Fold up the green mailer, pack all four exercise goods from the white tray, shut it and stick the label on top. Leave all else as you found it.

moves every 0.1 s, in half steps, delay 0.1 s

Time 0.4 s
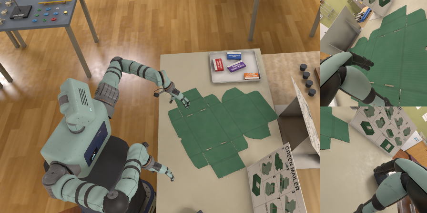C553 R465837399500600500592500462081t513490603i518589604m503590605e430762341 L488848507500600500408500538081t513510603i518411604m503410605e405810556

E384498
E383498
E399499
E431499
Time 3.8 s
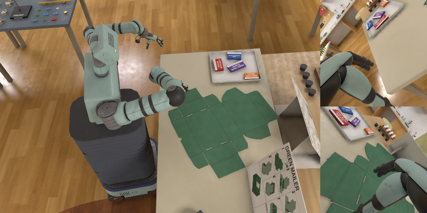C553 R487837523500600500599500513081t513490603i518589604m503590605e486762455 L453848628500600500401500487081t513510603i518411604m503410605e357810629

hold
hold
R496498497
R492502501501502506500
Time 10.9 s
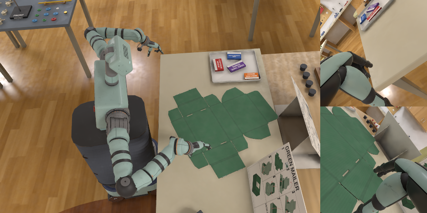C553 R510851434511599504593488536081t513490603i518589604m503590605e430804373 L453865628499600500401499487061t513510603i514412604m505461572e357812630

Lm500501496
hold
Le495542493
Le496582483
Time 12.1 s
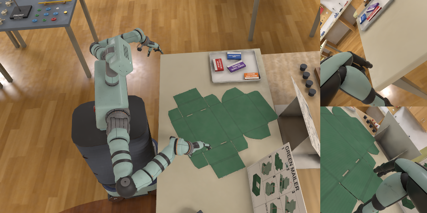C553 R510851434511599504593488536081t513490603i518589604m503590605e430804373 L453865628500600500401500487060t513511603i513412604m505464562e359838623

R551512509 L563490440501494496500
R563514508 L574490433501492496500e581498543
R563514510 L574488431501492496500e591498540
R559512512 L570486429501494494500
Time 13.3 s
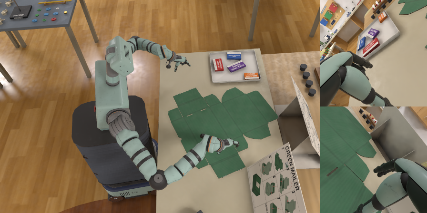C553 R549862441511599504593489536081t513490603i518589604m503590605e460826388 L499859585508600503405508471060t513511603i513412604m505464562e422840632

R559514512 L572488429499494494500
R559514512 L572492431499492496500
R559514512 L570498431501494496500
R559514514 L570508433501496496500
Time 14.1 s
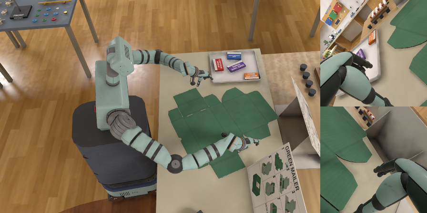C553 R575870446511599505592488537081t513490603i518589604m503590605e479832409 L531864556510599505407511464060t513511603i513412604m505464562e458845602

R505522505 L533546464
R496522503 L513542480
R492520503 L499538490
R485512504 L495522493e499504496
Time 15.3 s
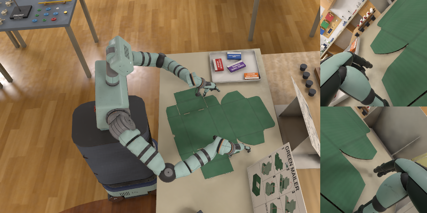C553 R562876441511599503597488521081t511491603i518589604m503590605e470836400 L539877544512599503403512477061t509512602i513412604m505464562e462846594

R438502478500520500500t504496499 L512498489500518500500t506499501
R440502478500518500500 L510498487500518500500
R446502481500516500500 L508496487500516500500t506498501
R455500486500514500500 L508496487498516498500t506497501
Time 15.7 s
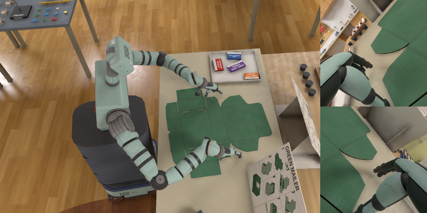C553 R549877435512599501599488508081t513489603i518589604m503590605e460835392 L541877542512599502401512491062t511513602i513412604m505464562e463844595

R467500490500510500500 L508496487498514498500
R482500496502506498500 Lt506497501
R492500501 L500498498500502500500
R496500501500502500500t504497499 Lt506498501
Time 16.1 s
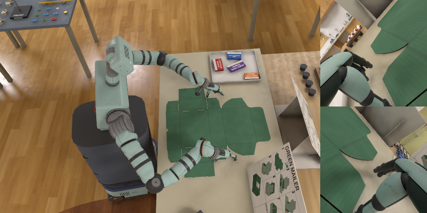C553 R544877433512599501599488502081t512489603i518589604m503590605e455835388 L543876540513599500401513499060t512511603i513412604m505464562e464842595

Rt505497499 Lt507498501
Lt506498501
Rt505498499
hold
Rt507498499
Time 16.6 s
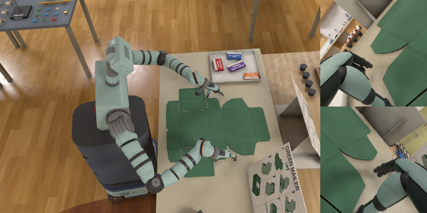C553 R544877433512599500599488501081t512489603i518589604m503590605e455835388 L543876540512599501401512500060t513511603i513412604m505464562e464842595

B499500500
Rt505498500 B498500500
Rt507498500 B496501500
Rt506497499 B495501500
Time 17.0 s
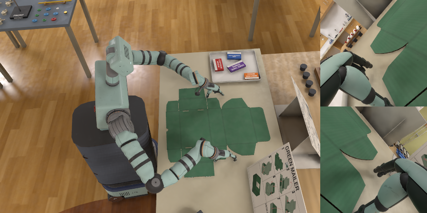C553 R544877433512599500599488502081t512490603i518589604m503590605e455835388 L543876540512599501401512500059t512510603i513412604m505464562e464842595

Lt506500500 B494500500
B492500500
Rt508497499 Lt506502499 B491501500
Rt507497499 Lt507504499 B491501500
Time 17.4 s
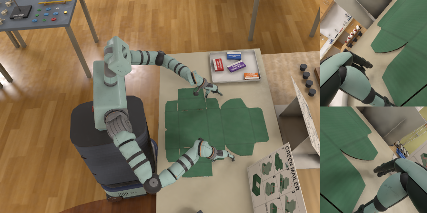C553 R541877433512599500599488502081t513490603i518589604m503590605e452835388 L540876540512599501401512500056t512507604i513412604m505464562e461842595

R496500503 Lt507504499 B490501500
Rt508498499 Lt507504499 B490501500
Rt507498499 Lt507503499 B490501500
Rt506498499 Lt507503498 B490501500
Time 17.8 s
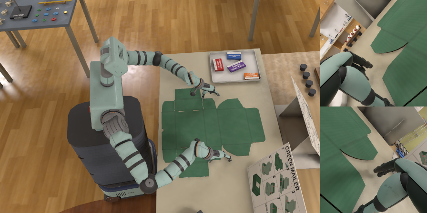C553 R536877433512599500599488502081t513489603i518589604m503590605e448835387 L536876540512599501401512500059t513509603i513412604m505464562e456842595

Rt504498499 B491501500
Rt502498499 Lt508502499 B491501500
Rt503498499 Lt504500499 B492501500
Lt507499500 B493501500
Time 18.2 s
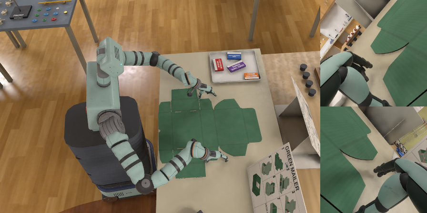C553 R532877432512599500599488502081t511489603i518589604m503590605e443835387 L531877539513599501401513500062t513512602i513412604m505464562e452842595

Rt501499499 Lt502498500 B494500500
Rt504499499 Lt504498500 B496500500
Rt505499500 Lt500498500 B497500500
Rt502499500 Lt503499500
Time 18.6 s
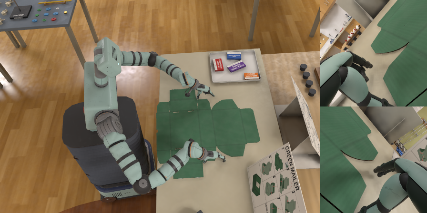C553 R529877432512599500599488501081t510490602i518589604m503590605e441835387 L529876539513599501401513500060t513510602i513412604m505464562e450842594

Rt506498500
Rt501498499 Lt501498500 B499501500
Rt505498499 B497501500
Rt506498499 Lt503497500 B495500500
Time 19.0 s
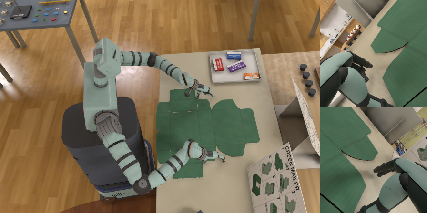C553 R529877432512599500599488501081t510490602i518589604m503590605e440835387 L528877539513599501401513500059t513509602i513412604m505464562e449842594

B494500500
Rt505498500 B493501500
Rt503499500 Lt504499501 B492501500
Rt505499500 B491501500
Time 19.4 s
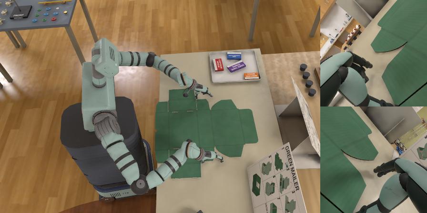C553 R526877432512599500599488501081t511490602i518589604m503590605e437835387 L526876539513599501401513500056t511506602i513412604m505464562e446842594

Rt504499500 Lt504500501 B490501500
Rt505498500 B490501500
Rt503498500 B490501499
Rt505498499 L498498500t505501499 B490501499
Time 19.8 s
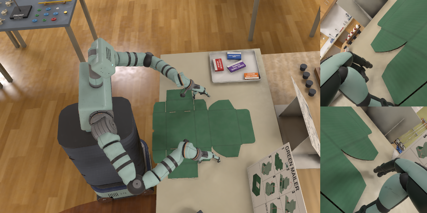C553 R522877432512599500599488501081t511491603i518589604m503590605e433835387 L521876539513599501401513500055t512505603i513412604m505464562e442842594

Rt505498499 B491501500
Lt504502499 B492500500
Lt505501500 B492500500
Rt504499500 Lt504500500 B493501500
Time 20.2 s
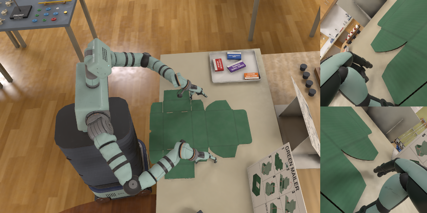C553 R518877432512599500599488501081t511490603i518589604m503590605e429835387 L517877539513599500401513500055t512506603i513412604m505464562e438842594

Rt503499500 Lt505500500 B495501500
Rt505498500 Lt504500500 B497500500
Rt505498499 Lt504501500
B499500500
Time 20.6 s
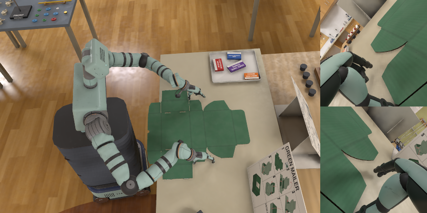C553 R515877432512599500599488501081t511491603i518589604m503590605e427835387 L515876538513599500401513500055t512506603i513412604m505464562e436842594

Lt501500500 B498500500
Lt505500500 B497500500
Rt503498499 Lt501500500 B495501500
Rt501499499 Lt505501500 B494501500
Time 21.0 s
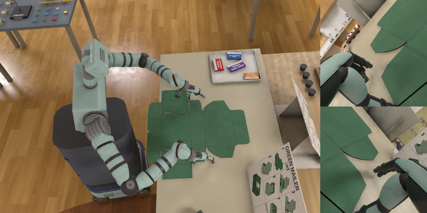C553 R515877432511599500599489501081t511491602i518589604m503590605e426835387 L514877538512599500401512500055t511505603i513412604m505464562e435842594

Rt505498500 Lt506501500 B493501500
Rt504498500 B491501500
Lt501501500 B491501500
Rt506498499 Lt505501500 B491501500
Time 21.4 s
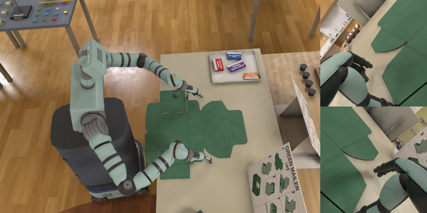C553 R511877432512599500599488501081t510491603i518589604m503590605e423835387 L511876538512599500401512500055t512505603i513412604m505464562e432842594

Lt504501499 B490500500
B490500500
Rt503499499 Lt504501499 B491501500
Rt505499500 Lt505501500 B492501500
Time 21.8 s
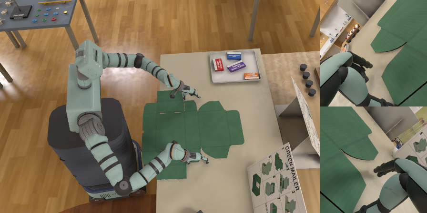C553 R507877431512599500599488501081t512490602i518589604m503590605e418835386 L507876538512599501401512500055t511506603i513412604m505464562e427842593

Rt504499500 Lt504500500 B492501500
Rt501499500 Lt505500500 B494501500
Rt505499500 Lt503500500 B496500500
Rt505499499 Lt505501500 B497500500
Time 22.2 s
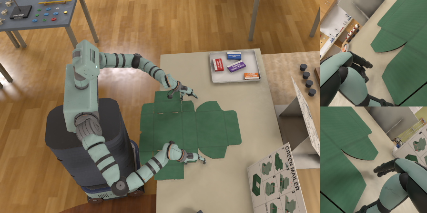C553 R504877431512599500599488501081t511491602i518589604m503590605e415835386 L503876538513599501401513500055t512506603i513412604m505464562e424842593

Rt504499499 Lt503501500
Rt506498499
Rt505498499
Rt504499500
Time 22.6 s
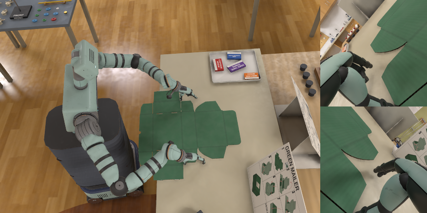C553 R503877431512599500599488501081t511491602i518589604m503590605e414835386 L502877538513599500401513500056t512506603i513412604m505464562e423842593

Rt505499500 Lt505500500
Rt504500500
Rt505500500
Rt504501500
Rt505502500 Lt504500500
hold
R498496502500500500500 L498496502500500500500
Rt505502501
R496496503 L494498503t505500500
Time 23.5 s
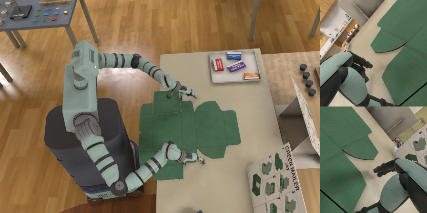C553 R503877431511599500599489502081t511492602i518589604m503590605e414835386 L502876538513599501401513500056t512506603i513412604m505464562e423842593

R487496508500502498500t505501501 L485498504t504500500
R483498510t505501500 L483498508498498500500
R485496510t504500500 L483498508t504500500
R496486503t506500500 L493488509
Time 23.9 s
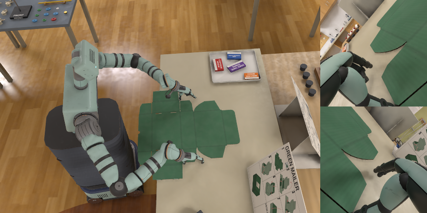C553 R501877432512599500599488501081t511494603i518589604m503590605e413835386 L500877539513599500401513500056t512506603i513412604m505464562e422843595

R507472495t505500500 L507472511
R511450491t501500500 L511450511
R507432495t500498501 L505432509t499502501
R500446498t497496501 L501448504t498504501
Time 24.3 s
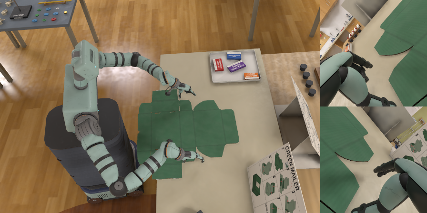C553 R502871431512599500599488501081t515494603i518589604m503590605e414832385 L501871541513599500401513500056t516506603i513412604m505464562e423840597

R498476500t499496500 L500478502t497504500
Rt500498500 Lt501503500
Rt500499500 Lt499501500
hold
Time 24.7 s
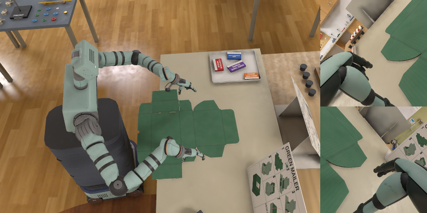C553 R502864431512599500599488501081t513490603i518589604m503590605e415828384 L501864541513599500401513499060t513510603i513412604m505464562e424838597

L496496501
hold
R497496504
R497496504
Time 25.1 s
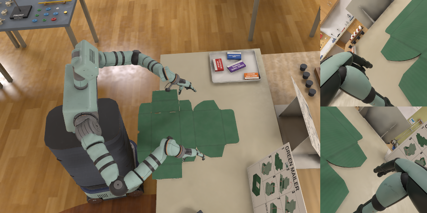C553 R502864431512599500599488501081t513489603i518589604m503590605e415828384 L501864541513599500401513499060t513510603i513412604m505464562e424838597

hold
hold
Rt502501501i500501500
Rt521511502i501508496m500505499
Rt544539495i502516491m500516496
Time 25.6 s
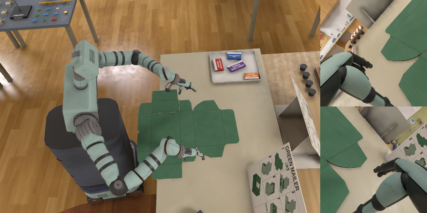C553 R502864431512599500599488501081t514490603i518589604m503590605e415828384 L501864541513599500401513499060t513510603i513412604m505464562e424838597

Rt549564479i504528481m500528490
Rt527578463i504528478m500529486
Rt494568462m500523486
Rt481543475i501507492m500512490
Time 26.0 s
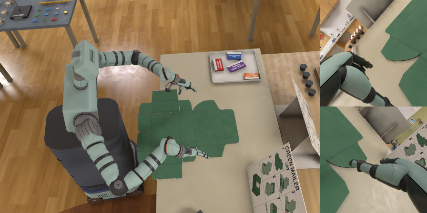C553 R502864431512599500599488501049t568556581i522616586m503619595e415828384 L501864541513599500401513499060t513510603i513412604m505464562e424838597

Rt485519489i500500499
Rt493506496i499488509m500498501
Rt500499501i498470512m501478511
Rt503496503i498456505m501458509
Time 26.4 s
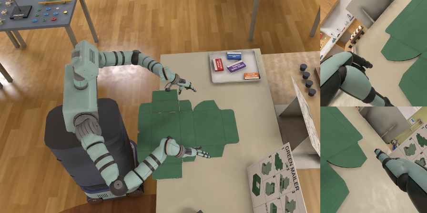C553 R502864431512599500599488501020t549586563i521613589m503624592e415828384 L501864541513599500401513499060t513510603i513412604m505464562e424838597

Rt505495504i499461496m501451501
Ri499478494m500467494
hold
Ri500497498m500494496
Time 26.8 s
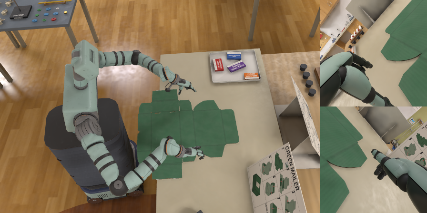C553 R502864431512599500599488501000t554581567i519570590m504574596e415828384 L501864541513599500401513499060t513510603i513412604m505464562e424838597

hold
R506496503502500498500 L488498496500504500500t500495501i500505501
R523496509508498499500 L463500487500518500500t500491500i500510497
R536496515512496502500 L444502479498532500500t500488495i500512492
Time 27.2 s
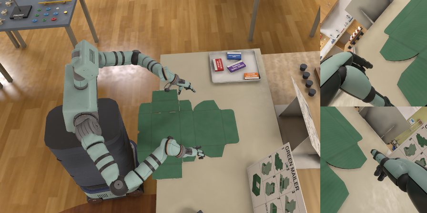C553 R504864432512599502599488501000t554581567i520568588m504570593e415829384 L499865540513599500401513503057t513509604i513416605m505464562e424838597

R542496520514496502500 L437502473498536498500t500490494i500509490
R544498518516496500500 L437504475498536498500t500493494i500509488
R542498516516496500500 L437504474498536500500t501499493i500503494e478502527
R542498516514496500500 L435502471498536500500i500503496e480500526
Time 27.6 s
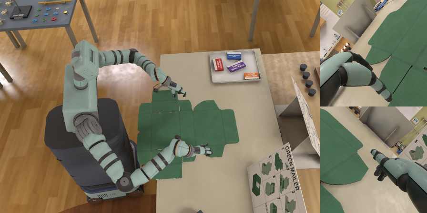C553 R514865436510598514599489503000t554581567i520568588m504570593e422831390 L486866534514599495405514529030t518490604i513430594m505464562e418840604

R542496518514496500500 L435504473498536500500i500502498
R542496518516496500500 L437504475498536500500t499502488
R542498518516496500500 L437502474498536500500t499499492
R542498516516496500500 L437504474498536500500t500496495
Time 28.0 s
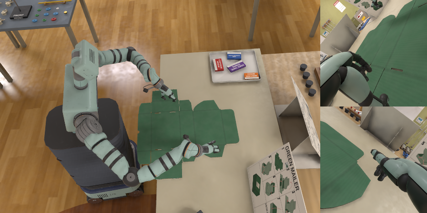C553 R524865440508596526599490505000t554581567i520568588m504570593e428833396 L473867528513599491417516553033t513493595i513433591m505464562e414841609

R544498516514496502500 L437504474498536500500t500496497
R544498516514496502500 L437504474498536500500t500498501i500503500
R542498516514496500500 L437502474498536500500t500502501i500500501
R540500515514498500500 L435502473498536500500t500499499i500499500
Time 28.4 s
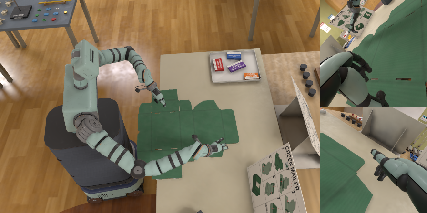C553 R534865443505593537599491508000t554581567i520568588m504570593e436834406 L459868522511598487434517573028t513489592i513434591m505464562e411842612

R538506515514498500500 L435504471498536500500
R530514514512498500500 L437504472498536500500
R519520511506498499500 L437504474498538500500
R507524505502500498500 L437502474496538499500
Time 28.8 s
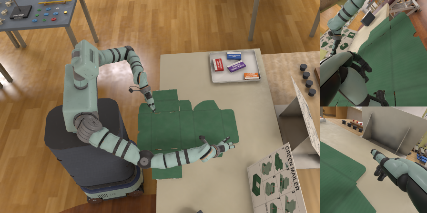C553 R542868447503588547599491509000t554581567i520568588m504570593e444832417 L445869516508598483456519588028t513488590i513432591m505464562e409842613

R502524502 L437504472498536500500
R498526500 L443512474498532498500
R496526499 L464534483498520500500
R496522501 L481548493500510502500
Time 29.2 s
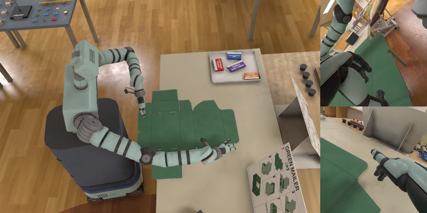C553 R543874447504588547599491509000t554581567i520568588m504570593e445833422 L433872510505598480479521596028t513488590i513432591m505464562e410843611

R496510501 L492542499500504500500
R496498501500500500500 L498532500
L500528500
L500524500
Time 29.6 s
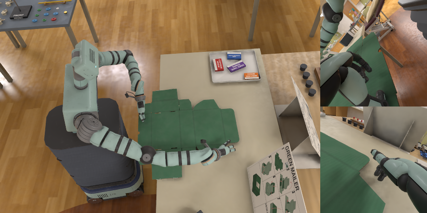C553 R543877447504588547599491509000t554581567i520568588m504570593e446833424 L432882509503598480482521596028t513488590i513432591m505464562e406848610

L498512500
R490496501 L498502502
R476496501
R464494499 Lt500501501
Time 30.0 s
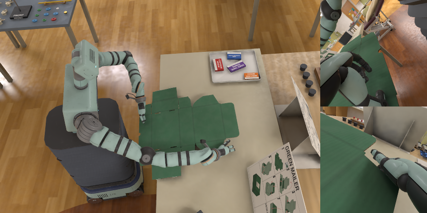C553 R542877447504588547599491509000t554581567i520568588m504570593e445834423 L432885510503598480482521596028t513488590i513432591m505464562e405850610

R458492500
R464492501 L498490500
R480494501 L498474500
L500454500t499501500
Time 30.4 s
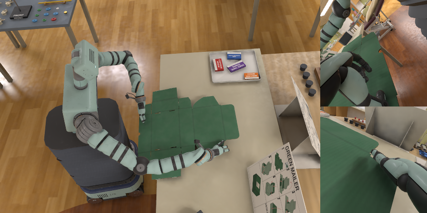C553 R535876447504588547599490509000t554581567i520568588m504570593e438840413 L432883509503598480482520596028t513489591i513432591m505464562e405849610

L506436501502500500500t499500500
L524436503504498501500e537460497
L561460508510496503500t500499499e544458486
L591482510516494504500
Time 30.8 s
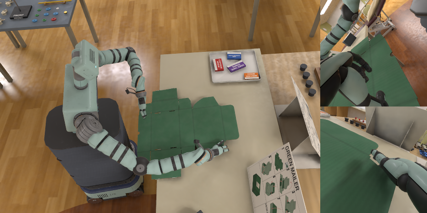C553 R535876447504588547599491509000t554581567i520568588m504570593e437840413 L436871510503598483481518597028t512489591i513432591m505464562e411842610

L603490512518492502500
L599496511518492502500
Ri499500500 L588506510516492502500
L567520509512494502500
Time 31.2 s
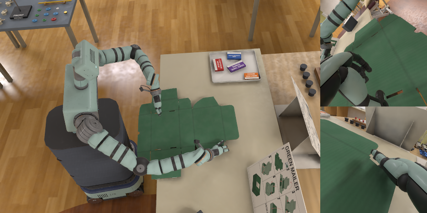C553 R535876447504588547599491509000t554581567i520568588m504570593e437840412 L459871513500600496475504597028t513488590i513432591m505464562e422833604

L534536504
L508538503
L498522502
Ri501499501 L496504501
